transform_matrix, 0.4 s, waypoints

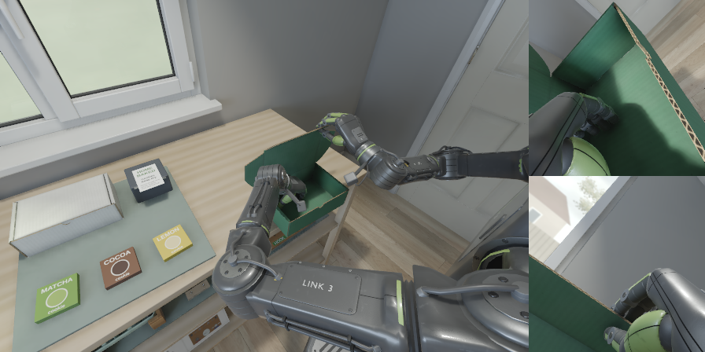R 523 -59 1043, 91 -5 -41, 41 -2 91, 0, tips 15 41 123, 22 53 125, 3 52 126, -14 53 123, -28 49 109. L 508 48 797, 16 0 -99, -6 100 -1, 81, tips 13 1 124, 20 -95 125, 4 -94 125, -13 -95 121, -27 -95 107. Base. Camera 133 454 1425, 58 -45 -68, -60 -80 2
right matrix: 0.049 0.408 0.912 0.523 0.999 -0.017 -0.047 -0.059 -0.004 0.913 -0.408 1.043; gripper: 0.000; thumb: 0.015 0.041 0.123; index: 0.022 0.053 0.125; middle: 0.003 0.052 0.126; ring: -0.014 0.053 0.123; little: -0.028 0.049 0.109
left matrix: -0.985 -0.056 0.161 0.508 -0.057 0.998 -0.004 0.048 -0.160 -0.014 -0.987 0.797; gripper: 0.081; thumb: 0.013 0.001 0.124; index: 0.020 -0.095 0.125; middle: 0.004 -0.094 0.125; ring: -0.013 -0.095 0.121; little: -0.027 -0.095 0.107
base: 0.000 0.000 0.000

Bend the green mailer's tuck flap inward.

right matrix: 0.053 0.196 0.979 0.512 0.999 -0.012 -0.052 -0.058 0.002 0.980 -0.197 1.007; gripper: 0.001; thumb: 0.018 0.061 0.114; index: 0.020 0.041 0.120; middle: 0.004 0.044 0.121; ring: -0.012 0.047 0.120
left matrix: -0.987 -0.052 0.149 0.506 -0.054 0.998 -0.014 0.052 -0.148 -0.022 -0.989 0.782; gripper: 0.080; thumb: 0.015 0.000 0.125; index: 0.021 -0.094 0.125; ring: -0.013 -0.095 0.122; little: -0.028 -0.096 0.107
